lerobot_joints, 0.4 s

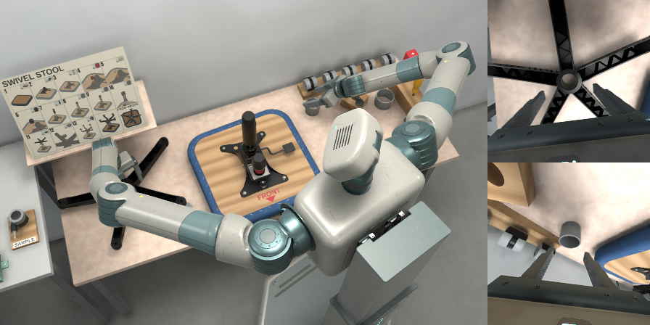R joints 63 66 -103 106 -155 28 61, 617 -378 86, 61 21 -76, -33 94 0, 76. L joints 84 38 -119 59 104 -59 19, 712 418 91, 0 0 -100, 1 -100 0, 122. Torso joints 757. Base. Camera -286 512 1784, 42 -26 -87, -58 -82 -4
{"right_j1.pos": 63.0, "right_j2.pos": 66.2, "right_j3.pos": -102.7, "right_j4.pos": 105.8, "right_j5.pos": -155.2, "right_j6.pos": 27.6, "right_j7.pos": 60.7, "right_grip.pos": 60, "left_j1.pos": 83.8, "left_j2.pos": 38.1, "left_j3.pos": -119.3, "left_j4.pos": 59.2, "left_j5.pos": 103.8, "left_j6.pos": -59.1, "left_j7.pos": 19.0, "left_grip.pos": 95, "t1.pos": 757.3, "forward.pos": 0.0, "left.pos": 0.0, "turn_left.pos": 0.0}

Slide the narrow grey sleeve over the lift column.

{"right_j1.pos": 52.0, "right_j2.pos": 63.1, "right_j3.pos": -93.9, "right_j4.pos": 100.1, "right_j5.pos": -158.7, "right_j6.pos": 25.9, "right_j7.pos": 60.0, "right_grip.pos": 60, "left_j1.pos": 83.7, "left_j2.pos": 38.1, "left_j3.pos": -119.3, "left_j4.pos": 59.2, "left_j5.pos": 103.8, "left_j6.pos": -59.1, "left_j7.pos": 19.0, "left_grip.pos": 95, "t1.pos": 757.5, "forward.pos": 0.1, "left.pos": -0.1, "turn_left.pos": 0.0}
